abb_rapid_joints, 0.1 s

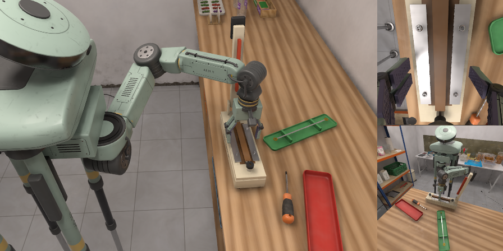R joints -76 106 77 109 -110 -97 -128, 651 140 94, -1 -1 -100, 100 3 -1, 88. Torso joints 603. Base. Camera 443 -657 889, 2 73 -68, 100 -4 -1
MoveAbsJ [-75.6,106.0,77.3,108.7,-109.9,-96.7,-128.0], vmax, fine, tool0;
g_MoveTo 88.1;
Set_torso [602.7];
Set_base [0.0,0.0,0.0];

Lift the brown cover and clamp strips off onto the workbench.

MoveAbsJ [-75.6,105.4,77.9,109.3,-109.1,-96.1,-128.3], vmax, fine, tool0;
Set_base [0.1,0.2,0.0];
